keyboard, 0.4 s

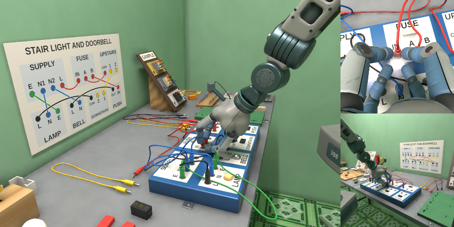R 97 329 676, -50 79 37, 87 44 24, 28, tips 0 -22 158, 22 0 157, 0 24 157, -24 0 157. Base. Camera 396, -2 33 94, 100 5 0

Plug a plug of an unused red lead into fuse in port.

> a7 r4 w5 k8 q5 l12 z5 ring 3 0 1
